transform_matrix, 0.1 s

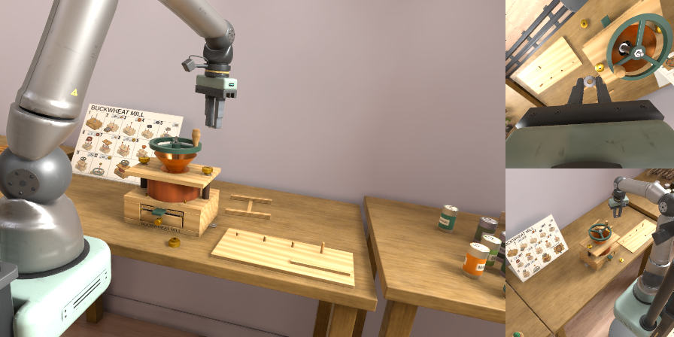R 446 -195 319, -1 -1 -100, 51 86 -1, 23. Base. Camera -475 -470 499, 94 16 -30, 20 -98 10
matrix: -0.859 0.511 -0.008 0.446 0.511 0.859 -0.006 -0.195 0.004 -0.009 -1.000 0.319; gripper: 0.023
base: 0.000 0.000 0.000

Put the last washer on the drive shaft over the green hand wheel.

matrix: -0.860 0.510 -0.007 0.460 0.510 0.860 -0.003 -0.144 0.005 -0.006 -1.000 0.323; gripper: 0.000
